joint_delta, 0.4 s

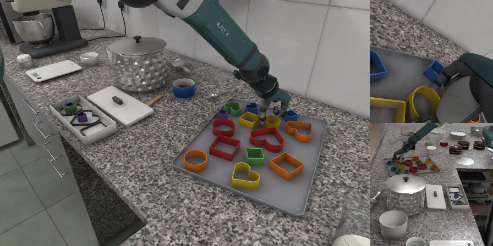R joints 6 93 42 9 6, 791 -64 31, 1 6 -100, 98 -20 0, 31, tips 15 14 124, 15 78 125, 6 44 69. Torso joints 906. Base. Camera 190 -519 498, 43 71 -56, 84 -53 -3

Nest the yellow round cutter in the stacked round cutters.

R500494505503491485t500504500i500496500m500500500
